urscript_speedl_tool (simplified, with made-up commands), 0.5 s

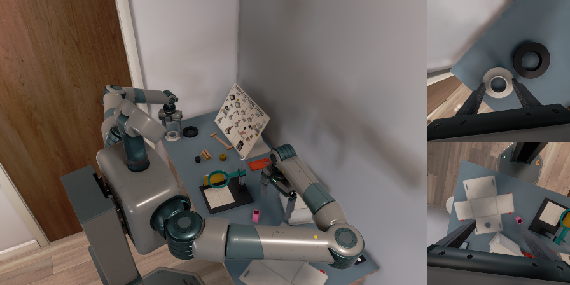R 220 1045 815, 0 100 0, -56 0 83, 128. L -270 1296 1549, 0 100 0, 98 0 -19, 76. Base. Camera 1317, -1 66 75, 100 2 0

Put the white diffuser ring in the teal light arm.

right: speedl(in_tool([0.000, 0.000, 0.000, 0.00, 0.00, 0.00]), a=5)
right: rq_move(0)
left: speedl(in_tool([0.000, -0.001, 0.001, 0.00, 0.02, 0.00]), a=5)
left: rq_move(151)
set_base([0.000, 0.000, 0.000])
